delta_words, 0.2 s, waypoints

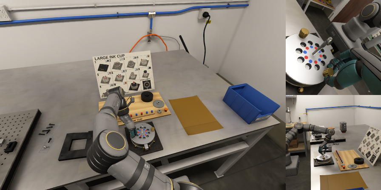R -58 590 395, 0 100 0, 51 0 -86, 16, tips 12 26 104, 22 55 106, 5 54 105. Base. Camera 661, 0 65 76, 100 0 0

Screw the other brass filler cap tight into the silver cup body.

R right 0 ccw 7 open 8t500497500i499505499m500505500 B501500500
